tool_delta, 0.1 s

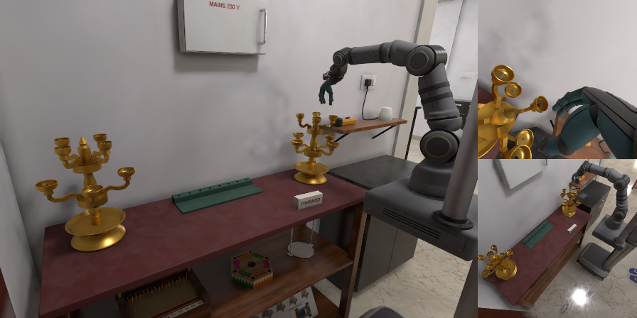R 401 151 1278, 14 99 3, -26 1 97, 48, tips 13 9 104, 20 69 105, 6 70 106. Base. Camera 523, 0 32 95, 100 -1 0

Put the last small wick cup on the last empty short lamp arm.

R483458479500500497501t500500500i500500500m500500500 B500500500
